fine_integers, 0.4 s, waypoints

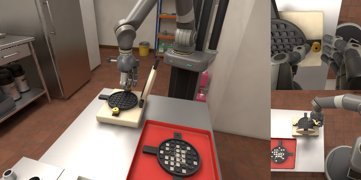R 530 -106 88, -5 -1 -100, -94 -34 5, 32, tips 0 -26 175, 30 25 178, 0 29 178, -30 26 178. Base. Camera 1097 369 497, -69 -51 -51, -60 80 0
53027,-10562,8802,25421,-17775,-487,3181,0,-2641,17469,3034,2543,17756,0,2870,17828,-3034,2585,17760,0,0,0

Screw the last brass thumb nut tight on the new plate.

52924,-10595,9046,27896,-13509,-360,4096,0,-3680,17705,3034,2739,17794,0,2774,17819,-3034,2661,17763,-1,0,3
